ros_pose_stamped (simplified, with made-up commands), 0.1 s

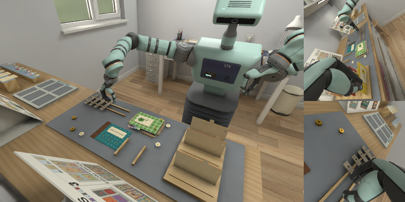R 534 -440 901, -6 30 -95, 8 -95 -30, 27, tips 13 20 104, 17 59 105, 3 59 105. L 384 126 1053, 0 0 -100, -54 84 0, 0, tips 12 -34 104, 18 -42 105, 4 -41 105. Base. Camera 979 37 1345, -72 -38 -58, -48 88 2
right_pose: {position: {x: 0.5339, y: -0.4405, z: 0.9009}, orientation: {x: -0.987, y: -0.043, z: 0.025, w: 0.152}}
right_gripper: {position: 0.0265}
right_thumb: {thumb_x: 0.0130, thumb_y: 0.0199, thumb_z: 0.1040}
right_index: {index_x: 0.0174, index_y: 0.0587, index_z: 0.1050}
right_middle: {middle_x: 0.0032, middle_y: 0.0594, middle_z: 0.1053}
left_pose: {position: {x: 0.3837, y: 0.1261, z: 1.0526}, orientation: {x: 0.279, y: -0.960, z: 0.000, w: 0.002}}
left_gripper: {position: 0.0000}
left_thumb: {thumb_x: 0.0123, thumb_y: -0.0343, thumb_z: 0.1042}
left_index: {index_x: 0.0180, index_y: -0.0420, index_z: 0.1053}
left_middle: {middle_x: 0.0035, middle_y: -0.0408, middle_z: 0.1049}
base: {forward: 0.0000, left: 0.0000, turn_left: 0.000}

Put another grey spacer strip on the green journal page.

right_pose: {position: {x: 0.5293, y: -0.4642, z: 0.8917}, orientation: {x: -0.997, y: -0.025, z: 0.014, w: 0.074}}
right_thumb: {thumb_x: 0.0124, thumb_y: 0.0197, thumb_z: 0.1038}
left_pose: {position: {x: 0.3837, y: 0.1258, z: 1.0527}, orientation: {x: 0.279, y: -0.960, z: 0.000, w: 0.002}}
left_thumb: {thumb_x: 0.0133, thumb_y: -0.0382, thumb_z: 0.1030}
left_index: {index_x: 0.0180, index_y: -0.0394, index_z: 0.1043}
left_middle: {middle_x: 0.0036, middle_y: -0.0401, middle_z: 0.1045}
base: {forward: -0.0001, left: 0.0003, turn_left: 0.000}
